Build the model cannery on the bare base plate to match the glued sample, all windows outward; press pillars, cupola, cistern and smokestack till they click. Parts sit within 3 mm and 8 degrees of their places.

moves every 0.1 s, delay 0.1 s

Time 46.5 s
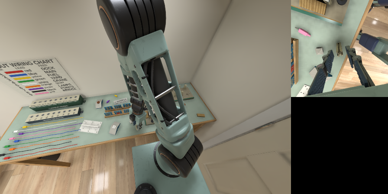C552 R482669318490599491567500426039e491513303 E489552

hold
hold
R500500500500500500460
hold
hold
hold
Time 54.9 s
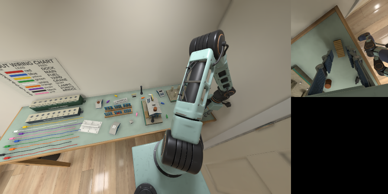C552 R614674343500600500488500401041e551541337 E489552

R500514500e502510505
R500507500
hold
hold
R501500500500500499460
R500500500500500499460
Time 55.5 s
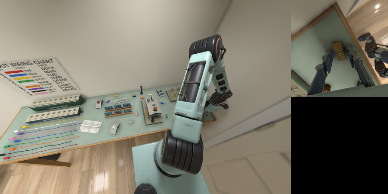C552 R613679343500600500488500401041e553545339 E489552

R500500500500500500461
hold
hold
hold
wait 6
R500490500
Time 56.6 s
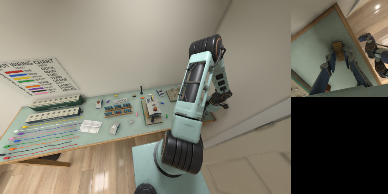C552 R614679343500600500488500401023e553545339 E489552

R499478503500499500500
R494470513500497500500
R488470524500495500500
R482476535500493500500
R479485541499492500500
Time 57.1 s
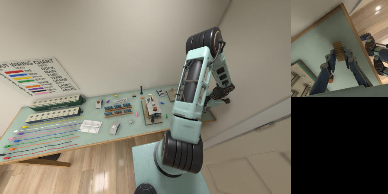C552 R611667349501600501492501400023e546538337 E489552

R477491546500491500500
R477496546500491500500e481509510
R478499546501491500500e483512511
R477502546501491500500
R478507543501492500500
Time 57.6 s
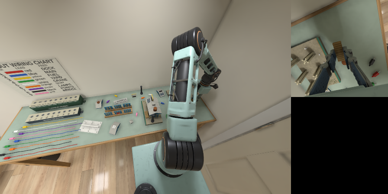C552 R600663373501600500509500400023e535541342 E489552

R483513535501495500500
R490517522
R496517508501499500500
R500510501
R501503499
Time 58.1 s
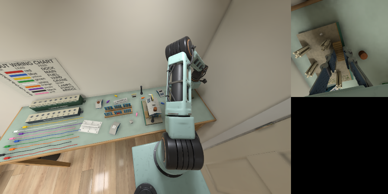C552 R592670389501600500517500401023e532550347 E489552

hold
hold
R499504503
R498507506499500500500
R498507505
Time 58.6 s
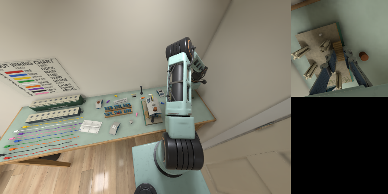C552 R592671389501600501517501401023e532550347 E489552

R500505502
R500505500
R500506500
R500505500
hold
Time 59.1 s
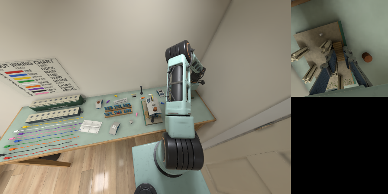C552 R592675390501600500517500401023e533553348 E489552

hold
R500502500500500500514
R500502500500500500510
hold
hold
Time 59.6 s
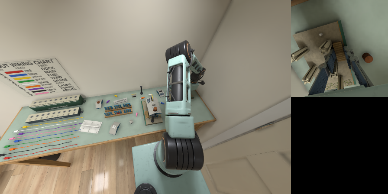C552 R592675390501600500517500402032e533554348 E489552

R501495499
R501485499
R500475500
R499472500
R497468500e492484493
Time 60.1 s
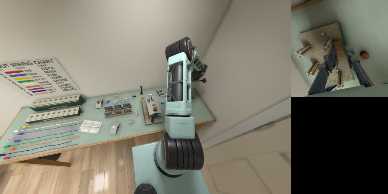C552 R592667390501600500517500401033e532550347 E489552

R495463499e489481490
R483461497500500501491e483476486
R467461493
R454469490
R445480489
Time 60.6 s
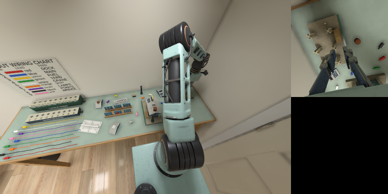C552 R581647388500600501517501401024e523537339 E489552

R441490489
R439494488
R440494487e464486477
R441494487
R441495488
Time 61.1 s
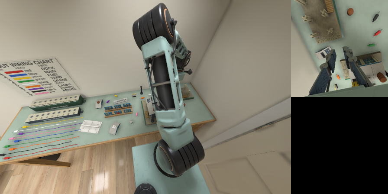C552 R549642382501600501517501401024e503524326 E489552

R440495488
R440495488
R439495488
R439494488e476496474
R439494487499499501500e477498475
